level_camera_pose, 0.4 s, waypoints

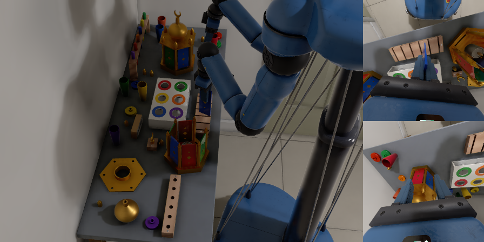R 111 1191 1599, -18 97 17, -14 14 -98, 54. L 92 1253 1290, 0 100 1, -50 1 -86, 8. Base. Camera 1404, 0 73 68, 100 0 0
R528798650482597517486514402054 L523813572500600501450501414008 B500500500

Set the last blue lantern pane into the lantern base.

L520814539500600500420500439000
